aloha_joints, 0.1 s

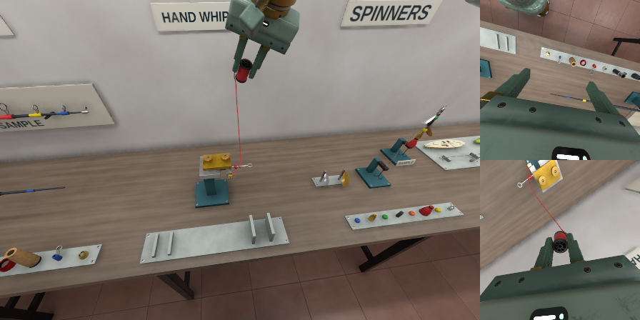R joints 133 27 -98 88 -102 88 -128, 581 -80 390, 41 23 -88, 21 92 33, 26. L joints 150 86 -117 116 157 -139 85, 374 430 283, 0 0 -100, 0 100 0, 110. Torso joints 267. Base. Head -8 45. Camera 177 -13 524, 70 -10 -71, -14 -99 0
[2.621, 1.493, -2.044, 2.032, 2.733, -2.423, 1.489, 1.00, 2.328, 0.479, -1.715, 1.533, -1.780, 1.545, -2.240, 0.24, 0.267, 0.000, 0.000, 0.000, -0.141, 0.786]

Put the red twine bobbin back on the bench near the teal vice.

[2.621, 1.491, -2.045, 2.031, 2.733, -2.422, 1.488, 1.00, 2.231, 0.429, -1.766, 1.430, -1.786, 1.587, -1.969, 0.15, 0.267, 0.000, 0.000, 0.000, -0.141, 0.786]
